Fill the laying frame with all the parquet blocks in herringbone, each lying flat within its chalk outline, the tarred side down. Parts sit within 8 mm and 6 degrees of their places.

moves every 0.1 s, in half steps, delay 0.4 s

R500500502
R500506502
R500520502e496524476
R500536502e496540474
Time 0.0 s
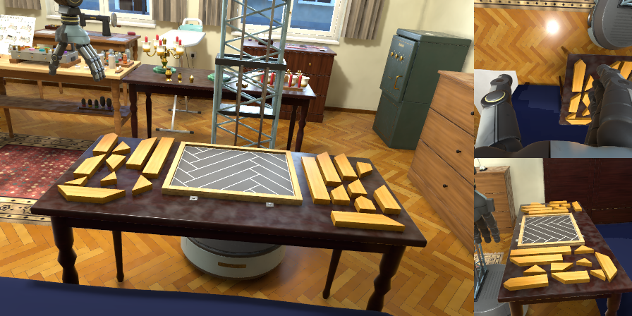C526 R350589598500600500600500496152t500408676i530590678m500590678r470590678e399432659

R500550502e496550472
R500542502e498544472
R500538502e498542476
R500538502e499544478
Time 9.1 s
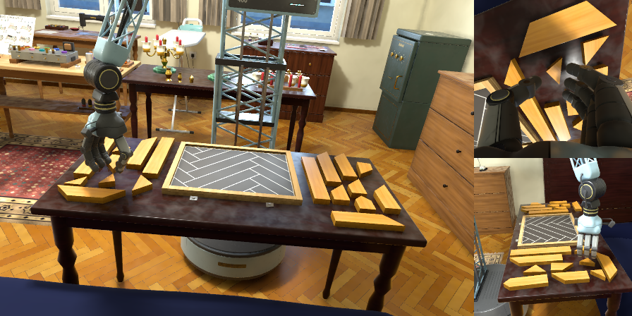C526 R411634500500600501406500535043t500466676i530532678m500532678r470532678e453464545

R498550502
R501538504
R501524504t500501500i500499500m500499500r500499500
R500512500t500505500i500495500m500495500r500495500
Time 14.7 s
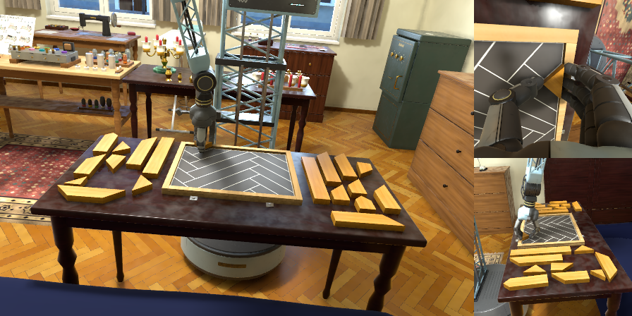C526 R478643573501598520504480598035t500470675i530527679m500528678r470528678e452463545

R500502502t500495501
R500502500t500494501
R500502498
R499502496
hold
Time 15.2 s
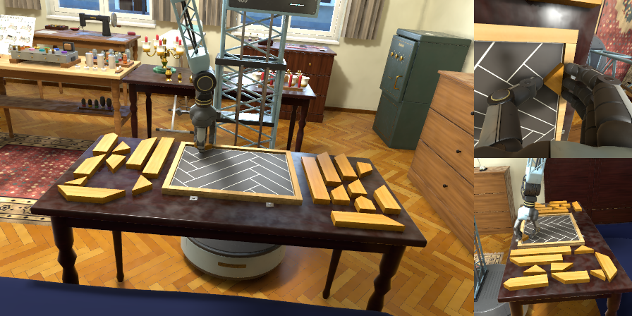C526 R478643573501598520504480598039t500468675i530530679m500530678r470531678e453463545

hold
hold
R502502512
R503500518t500498501
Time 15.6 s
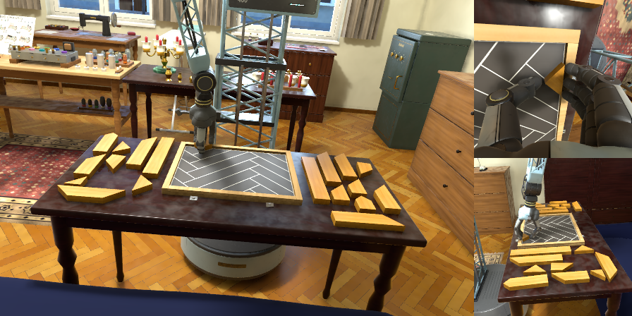C526 R478643572501598520504480598042t500465675i530530679m500530678r470531678e454463544

R503500522t500499501
R503502520t500501501
R502502514t500503500i500502500m500501500
Rt500504500
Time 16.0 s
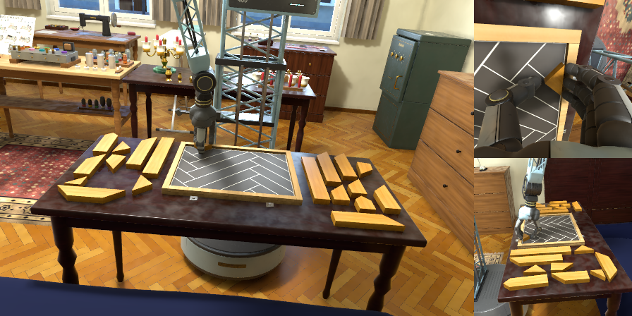C526 R478643572501598520504480598044t500464675i530530679m500530678r470531678e453463545

hold
hold
hold
R500486502
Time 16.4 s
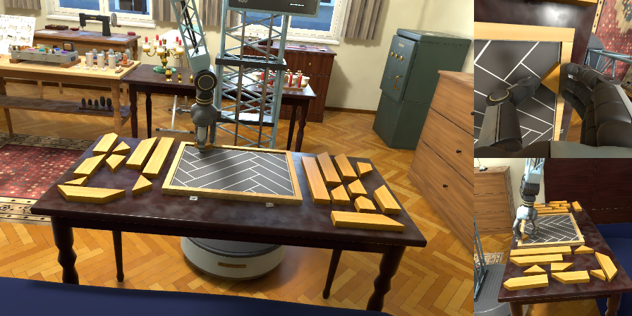C526 R478643574501598520504480598043t500464676i530531679m500531678r470531678e451463546

R500470498t500500499
R494466491500494500500
R489468480500488500500m500501500r500501500
R475470457498474500500t500496500i500504500m500505500r500505500
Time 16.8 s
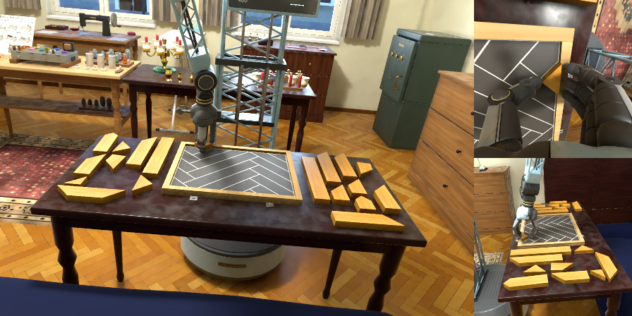C526 R478643574501598520504480598042t500466676i530532679m500531678r470531678e452462546

R463472431496458499500t500493501i500507500m500507500r500508500
R451478411494444499500
R443482394491434497500
R438488388491428497500t500498500r500501500
